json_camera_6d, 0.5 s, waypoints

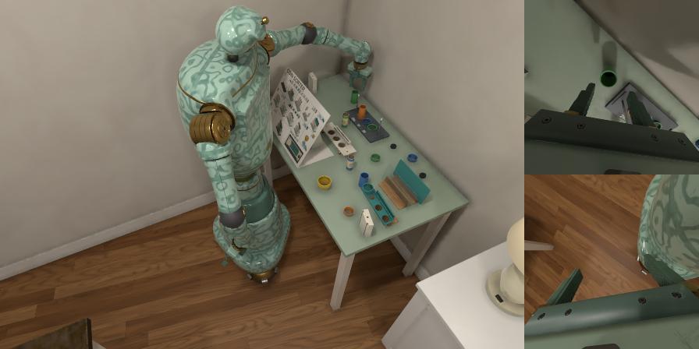R -145 379 1589, -33 55 77, 50 -59 63, 110. L 494 -459 1745, 10 62 78, 75 47 -47, 58. Base. Camera 1956, -8 -64 -77
{"right": {"position": [-0.145, 0.379, 1.589], "rotation": [-0.804, -0.590, 0.079, 0.498, -0.594, 0.632], "gripper": 0.110}, "left": {"position": [0.494, -0.459, 1.745], "rotation": [0.657, -0.625, 0.422, 0.748, 0.469, -0.470], "gripper": 0.058}, "base": [0.000, 0.000, 0.000]}

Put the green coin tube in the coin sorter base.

{"right": {"position": [-0.145, 0.379, 1.589], "rotation": [-0.811, -0.580, 0.078, 0.492, -0.603, 0.628], "gripper": 0.110}, "left": {"position": [0.492, -0.461, 1.765], "rotation": [0.696, -0.591, 0.406, 0.712, 0.501, -0.492], "gripper": 0.058}, "base": [0.000, 0.000, 0.000]}
